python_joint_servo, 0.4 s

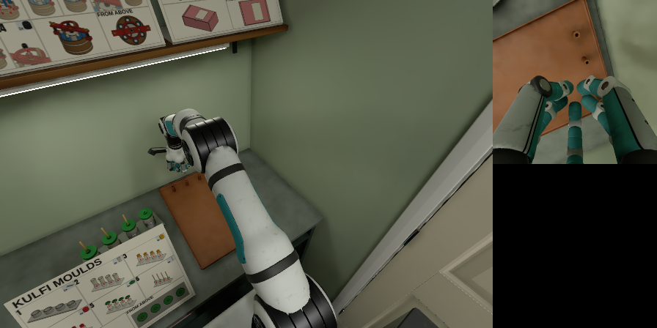R joints 4 55 65 -1 50 74, 785 -55 185, 17 -3 -99, 21 -97 7, 18, tips 0 -17 147, 17 -5 146, 10 14 147, -10 14 147, -17 -6 147. Torso joints 781. Base. Camera 12 139 912, 59 -42 -69, -57 -82 0
arm.servo_j([0.071, 0.955, 1.132, -0.021, 0.881, 1.290])
arm.gripper.move(0.018)
arm.move_thumb(0.000, -0.017, 0.147)
arm.move_index(0.017, -0.005, 0.146)
arm.move_middle(0.010, 0.014, 0.147)
arm.move_ring(-0.010, 0.014, 0.147)
arm.move_little(-0.017, -0.006, 0.147)
torso.move(0.781)
base.move(0.000, 0.000, 0.000)

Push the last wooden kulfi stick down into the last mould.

arm.servo_j([0.188, 1.097, 0.887, -0.037, 0.964, 1.234])
arm.move_middle(0.009, 0.015, 0.147)
arm.move_ring(-0.010, 0.015, 0.147)
